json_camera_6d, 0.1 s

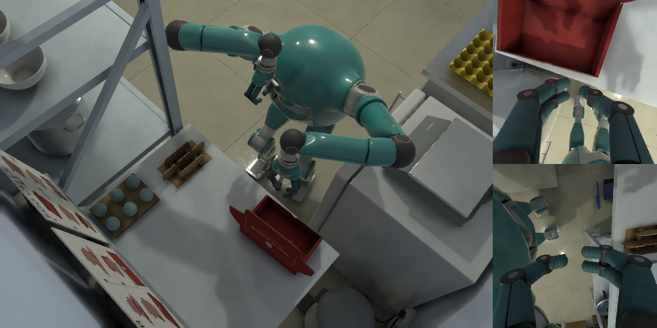R 49 -228 1436, -8 51 86, -74 55 -40, 18, tips 0 -18 130, 12 16 130, -12 17 130. L 117 81 1354, -5 61 79, -89 -39 25, 13, tips 0 16 145, 12 -15 147, -12 -15 147. Base. Camera 1376, 4 -45 -89
{"right": {"position": [0.049, -0.228, 1.436], "rotation": [0.671, 0.666, -0.327, -0.737, 0.547, -0.396], "gripper": 0.018, "thumb": [0.000, -0.018, 0.130], "index": [0.012, 0.016, 0.130], "middle": [-0.012, 0.017, 0.130]}, "left": {"position": [0.117, 0.081, 1.354], "rotation": [-0.462, 0.687, -0.561, -0.886, -0.392, 0.250], "gripper": 0.013, "thumb": [0.000, 0.016, 0.145], "index": [0.012, -0.015, 0.147], "middle": [-0.012, -0.015, 0.147]}, "base": [0.000, 0.000, 0.000]}

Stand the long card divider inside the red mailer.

{"right": {"position": [0.049, -0.228, 1.436], "rotation": [0.671, 0.665, -0.328, -0.737, 0.547, -0.396], "gripper": 0.018, "thumb": [0.000, -0.018, 0.130], "index": [0.012, 0.017, 0.130], "middle": [-0.012, 0.017, 0.130]}, "left": {"position": [0.117, 0.081, 1.354], "rotation": [-0.462, 0.687, -0.561, -0.886, -0.391, 0.250], "gripper": 0.013, "thumb": [0.000, 0.016, 0.145], "index": [0.012, -0.015, 0.146], "middle": [-0.012, -0.015, 0.146]}, "base": [0.005, -0.022, -0.022]}
